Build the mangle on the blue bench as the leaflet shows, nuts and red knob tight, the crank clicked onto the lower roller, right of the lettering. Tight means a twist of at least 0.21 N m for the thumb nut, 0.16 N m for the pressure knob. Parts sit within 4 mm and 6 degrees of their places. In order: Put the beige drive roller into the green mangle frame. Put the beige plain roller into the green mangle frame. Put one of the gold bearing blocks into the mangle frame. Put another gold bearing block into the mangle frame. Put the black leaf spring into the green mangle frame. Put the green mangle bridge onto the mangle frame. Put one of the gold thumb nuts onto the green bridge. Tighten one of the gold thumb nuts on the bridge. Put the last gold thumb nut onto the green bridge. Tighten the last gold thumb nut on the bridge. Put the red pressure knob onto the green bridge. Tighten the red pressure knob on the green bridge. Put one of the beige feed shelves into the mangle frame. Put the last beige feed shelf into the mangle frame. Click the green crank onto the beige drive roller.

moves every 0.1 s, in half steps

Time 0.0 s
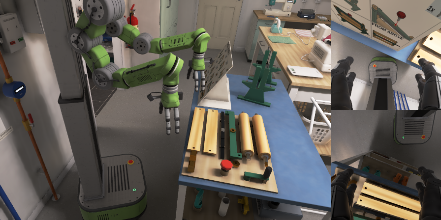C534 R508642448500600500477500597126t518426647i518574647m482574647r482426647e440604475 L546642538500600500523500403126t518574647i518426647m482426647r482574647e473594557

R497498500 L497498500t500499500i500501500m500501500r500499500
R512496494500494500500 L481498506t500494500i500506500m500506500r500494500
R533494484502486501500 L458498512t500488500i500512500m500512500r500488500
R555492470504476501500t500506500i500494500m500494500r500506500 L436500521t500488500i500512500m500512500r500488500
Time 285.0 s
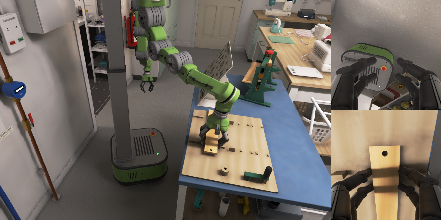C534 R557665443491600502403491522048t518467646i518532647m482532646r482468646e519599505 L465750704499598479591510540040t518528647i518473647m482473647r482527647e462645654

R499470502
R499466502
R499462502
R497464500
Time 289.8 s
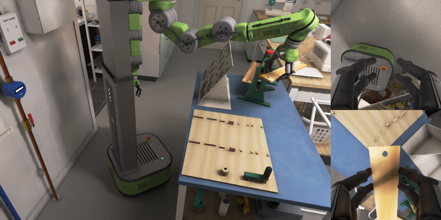C534 R634606498490598516439481577048t518467646i518532646m482532646r482468646e568562515 L439750677505598480575510566040t518528647i518473647m482473647r482527647e452645631

B494453580
B494454578
B495455576
B495458570
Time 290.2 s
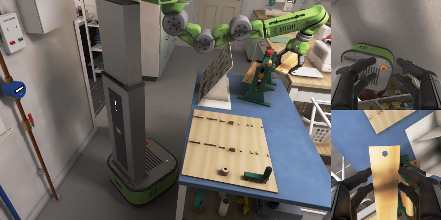C534 R656606522487598514423481561048t518467646i518532646m482532646r482468646e587562523 L425750652509598482558509581040t518528647i518473647m482473647r482527647e448645610

B495463563
B495469553
B496475543
B497481532
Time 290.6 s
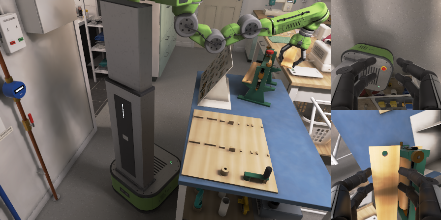C534 R667606540485598512415481549048t518467646i518532646m482532646r482468646e599561532 L419750635512598483546509588040t518528647i518473647m482473647r482527647e448645596

B498488520
hold
hold
hold
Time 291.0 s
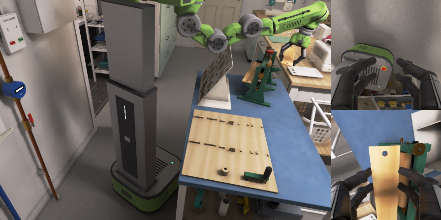C534 R668606543485598511414481547048t518467646i518532646m482532646r482468646e602561534 L418750632512598483544510589040t518528647i518473647m482473647r482527647e448645592

hold
hold
hold
hold
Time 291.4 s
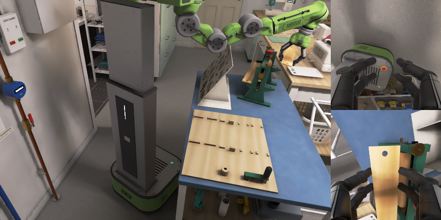C534 R668606543485598511414481547048t518467646i518532646m482532646r482468646e602562534 L418750632512598483544510589040t518528647i518473647m482473647r482527647e448645592

hold
hold
R504506501
R514516500
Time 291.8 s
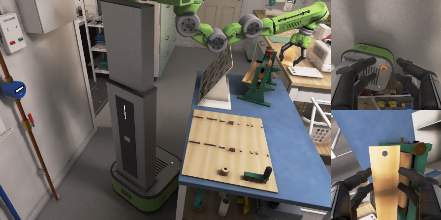C534 R669607543484598511414481547048t518467646i518532646m482532646r482468646e603562534 L418750632512598483544510589040t518528647i518473647m482473647r482527647e448645592

R520526499
R520528499
R513530499e513516499
R502528501
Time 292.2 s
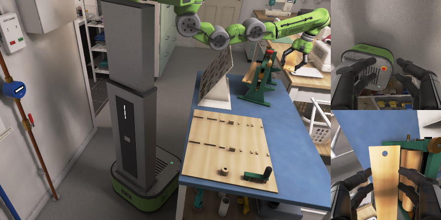C534 R673614543484598511414480547048t518467646i518532646m482532646r482468646e607566534 L419750632512598483544510589040t518528647i518473647m482473647r482527647e448645592

R490532500503502500500
R478538499
R470548501504500505500
R465556505506500509500
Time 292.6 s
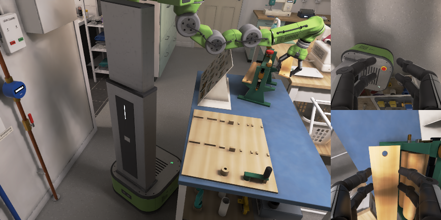C534 R669623543482597513415477547048t518467646i518532646m482532646r482468646e604573534 L418750632512598483544510589040t518528647i518473647m482473647r482527647e448645592

R464558506508500516500
R466556510512500518500
R470546511512500518500
R476534510508500516500
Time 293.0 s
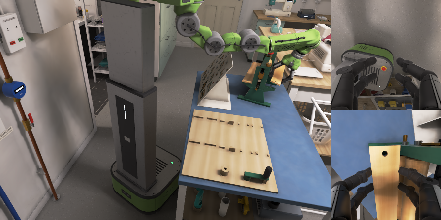C534 R662635546469593520419464545048t518467646i518532646m482532646r482468646e604579533 L418750632512598483544510589040t518528647i518473647m482473647r482527647e448645592

R483520507507500510500t500514497i500481496r500521494
R487510505504500505500
R492502501
hold
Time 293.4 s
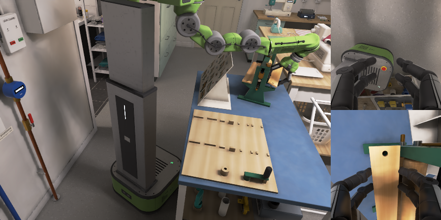C534 R661637547466591522420460545048t518468646i518532647m482532646r482468646e605580533 L418750632512598483544510589040t518528647i518473647m482473647r482527647e448645592

hold
R497502498
R497508498
R497512498
R496510499
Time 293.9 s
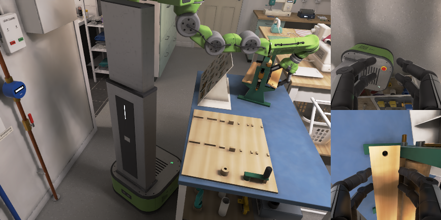C534 R660639546466591522420460545048t518468646i518532647m482532646r482468646e605581533 L418750632512598483544510589040t518528647i518473647m482473647r482527647e448645592

R493506503
R490500503
R492498501
R493498503t500511498i500485497m500484496r500516496
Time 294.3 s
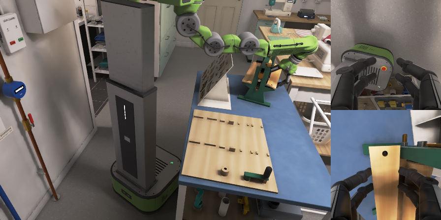C534 R660640547466592522420460545048t518467646i518532647m482532646r482468646e604583533 L418750632512598483544510589040t518528647i518473647m482473647r482527647e448645592

Rt500504499i500495499m500495499r500505499
Rt500499500i500501500m500501500r500499500
Rt500499500i500502500r500499500
R494498501t500499500i500502500m500502500r500499500
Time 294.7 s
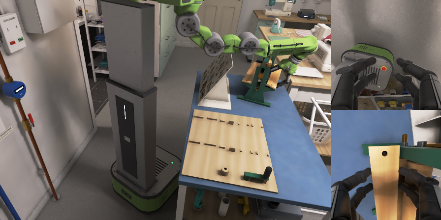C534 R660640547466591522420460544051t518465646i518533647m482534647r482465646e604583533 L418750632512598483544510589040t518528647i518473647m482473647r482527647e448645592

Rt500498500i500503500m500502500r500499500
Ri500504500m500503500r500499500
Rr500499500
Ri500505500m500503500
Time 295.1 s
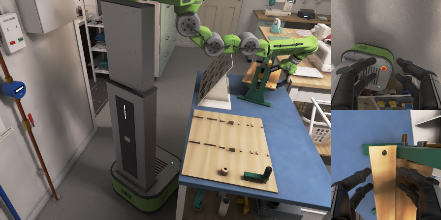C534 R660640547466591522420459544054t518463646i518533647m482535647r482464646e604583533 L418750632512598483544510589040t518528647i518473647m482473647r482527647e448645592

Ri500505500
Ri500506500m500503500
Rm500503500
Ri500506500m500503500
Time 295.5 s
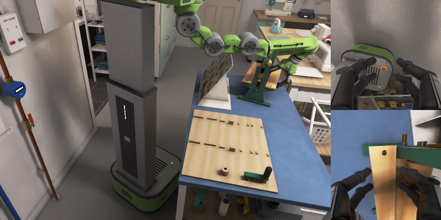C534 R660640547466591522420459544055t518463646i518534647m482536646r482464646e604583533 L418750632512598483544510589040t518528647i518473647m482473647r482527647e448645592

Ri500506500
Rm500503500
R497492500i500506500
R502486497t500501500i500507500
R510474493497500493500
R516468487494500488500i500501500m500499500
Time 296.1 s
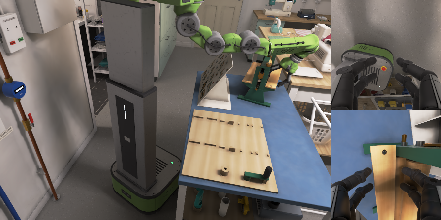C534 R661637546467592521420461545060t518464646i518540647m482538646r482464646e604581533 L418750632512598483544510589040t518528647i518473647m482473647r482527647e448645592

R523466475491502481500i500497500
R528468464491506479500e491496491
R529476445492512480500t500499500i500497500
R531486429494518481500i500498500
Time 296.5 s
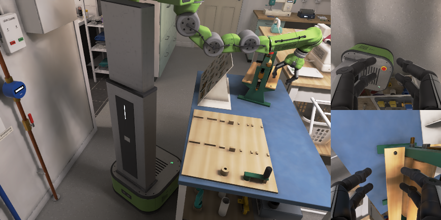C534 R667632540479596517417473549058t518464646i518538647m482537646r482464646e603580530 L418750632512598483544510589040t518528647i518473647m482473647r482527647e448644593

R527502414498524486500e500512458
R524508407501528488500t500503500i500497500m500497500r500503500e500508448
R520512399502530490500t500505500i500495500m500495500r500505500
R515512398502532490500i500495500
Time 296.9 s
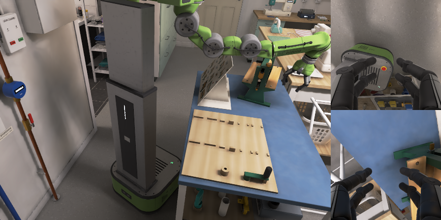C534 R674633519493598519427482565053t518466646i518535647m482535646r482466647e603582520 L418750632512598483544510589040t518528647i518473647m482473647r482527647e448645592

R508512398501534488500t500504500i500495500m500495500r500504500
R499514397501534488500i500496499m500496499r500504499
R488514399501534488500t500508499i500489498m500489498r500511498
R480514400499536487500t500502500i500497500m500497500r500503500
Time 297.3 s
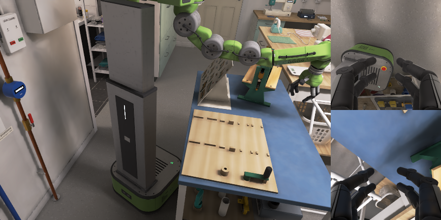C534 R675636498505598521444486581042t518470646i518529646m482529646r482471646e600588509 L418750632512598483544510589040t518528647i518473647m482473647r482527647e448645592

R466516405498538486500t500499500i500501501m500501501r500499501
R454516409498540486500
R441516417498538489500
R431516424498536489500
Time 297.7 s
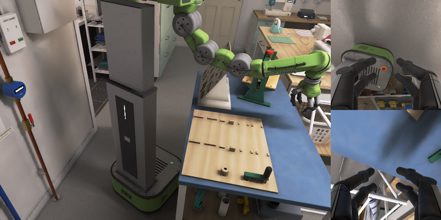C534 R667640479519597516467491594043t518470646i518529647m482529647r482471647e589600502 L418750632512598484544510589040t518528647i518473647m482473647r482527647e448645592

R422516433495536489500r500499500
R415516440495534489500
R409516448496532492500
R406516456496532492500
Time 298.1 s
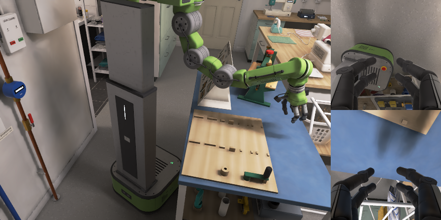C534 R650643465530595507492495600044t518470646i518530647m482530647r482470647e573614501 L418750632512598484544510589040t518528647i518473647m482473647r482527647e448645592

R406516460496530492500
R406518463496528495500
R417514468495526497500
R430512475495522497500
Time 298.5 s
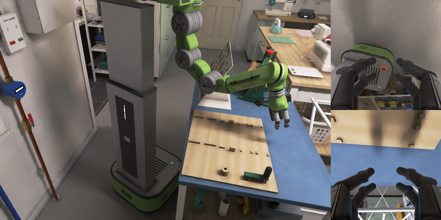C534 R631647457536593497513499599044t518470646i518530647m482530647r482470647e558624505 L418750632512598484544510589040t518528647i518473647m482473647r482527647e448645592

R451510483497514498500
R468506490498508499500
R483502496500504500500 L500500500
hold
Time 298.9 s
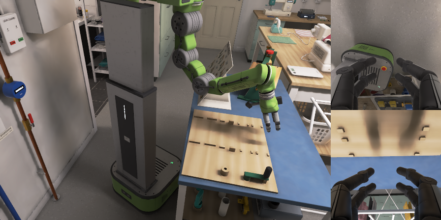C534 R624648454537592492520500598044t518470646i518530647m482530647r482470647e553627507 L418750632512598484544510589040t518528647i518473647m482473647r482527647e448645592

hold
R500500500
hold
B494500500
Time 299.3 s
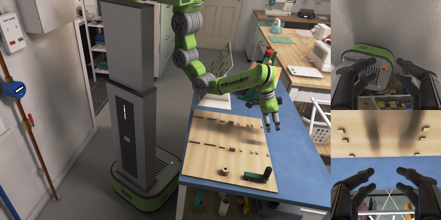C534 R624648454537593493520500598044t518470646i518530647m482530647r482470647e553627507 L418750632512598484544510589040t518528647i518473647m482473647r482527647e448645592

B484500500
B472500500
B462500500
B453500500
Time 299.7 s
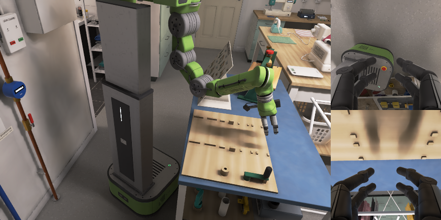C534 R618648446537593492520500598044t518470646i518530647m482530647r482470647e547627498 L412750624512598483544510589040t518528647i518473647m482473647r482527647e442645584

B445500500
B440500500
B437501500
B436501500
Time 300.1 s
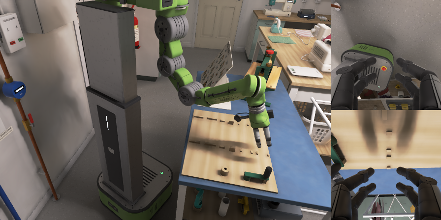C534 R603648426537593493520500598044t518470646i518530647m482530647r482470647e532627479 L397750604512598483544510589040t518528647i518473647m482473647r482527647e427645565

B438500500
B442500500
B448500500
B455500500
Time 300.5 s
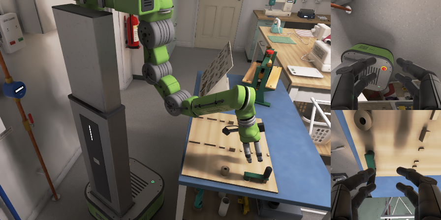C534 R589648408537593493520499598044t518470646i518530647m482530647r482470647e517627459 L384750586513598484544509589040t518528647i518473647m482473647r482527647e413645545

B464500501
B475500501
B488500500
hold
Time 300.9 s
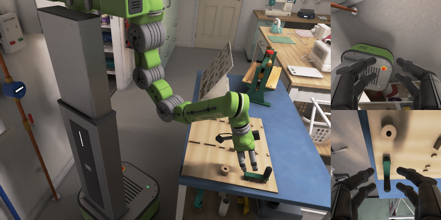C534 R581648397537593493520499598044t518470646i518530647m482530647r482470647e511627451 L375750575513598484544509590040t518528647i518473647m482473647r482527647e406645536

hold
hold
hold
hold
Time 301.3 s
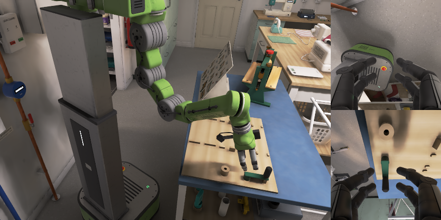C534 R582648398537593492520500598044t518470646i518530647m482530647r482470647e511627451 L376750576512598483544510589040t518528647i518473647m482473647r482527647e406645536

hold
hold
hold
R500502503
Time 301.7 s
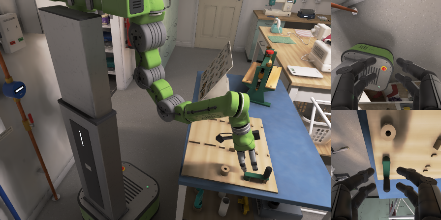C534 R581648398537593493520500598044t518470646i518530647m482530647r482470647e511627451 L376750576512598484544509589040t518528647i518473647m482473647r482527647e406645536

R506512502
R510526500
R514538498
R516544499500502500500
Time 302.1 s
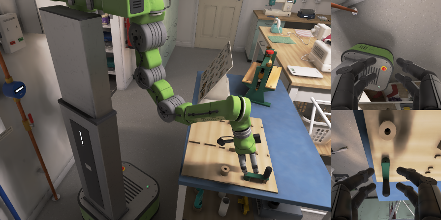C534 R583652398537593493520500598044t518470646i518530647m482530647r482470647e511628451 L376750576512598483544510589040t518528647i518473647m482473647r482527647e406645536

R518546498
R518546498
R516538499
R511528498
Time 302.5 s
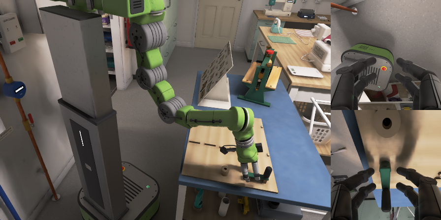C534 R587663397536593493521500598044t518470646i518530647m482530647r482470647e511630451 L376750576512598484544510589040t518528647i518473647m482473647r482527647e406645536

R506518499
R502510501
hold
hold
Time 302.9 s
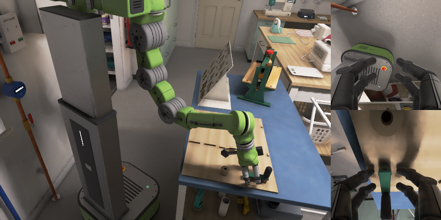C534 R588666397537593492521500598044t518470646i518530647m482530647r482470647e512631452 L376750576512598484544510589040t518528647i518473647m482473647r482527647e406645536

hold
hold
R500500500
hold
R502500501
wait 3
Rt500504500i500495500m500495500r500505500
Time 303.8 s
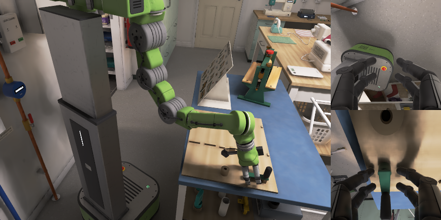C534 R589666397537593492521500598044t518470646i518529647m482530647r482470647e512631452 L376750576512598484544510589040t518528647i518473647m482473647r482527647e406645536

hold
Rt500504500i500495500m500495500r500505500
Rt500504500i500495500m500495500r500505500
Rt500504500i500495500m500495500r500505500
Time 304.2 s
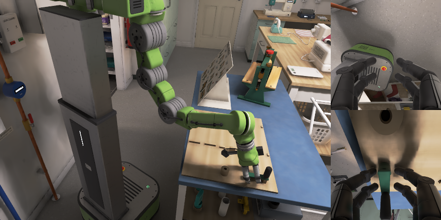C534 R589666397537593492521500598033t518475646i518525647m482524647r482476647e512631452 L376750576512598483544510589040t518528647i518473647m482473647r482527647e406645536

Rt500504500i500495500m500495500r500505500
Rt500504500i500495500m500495500r500505500
Rt500504500i500495500m500495500r500505500
Rt500504500i500495500m500495500r500505500
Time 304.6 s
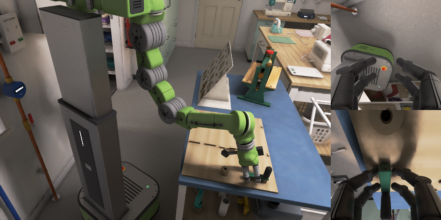C534 R589666397537593492521500598024t518479646i518520647m482518647r482481647e512631452 L376750576512598484544510589040t518528647i518473647m482473647r482527647e406645536

Rt500499500i500495500m500495500r500501500
Ri500498500m500495500
Rt500516494i500478491m500479490r500523490
Rt500532485i500459475m500460474r500543474
Rt500541474i500449458m500449456r500554456
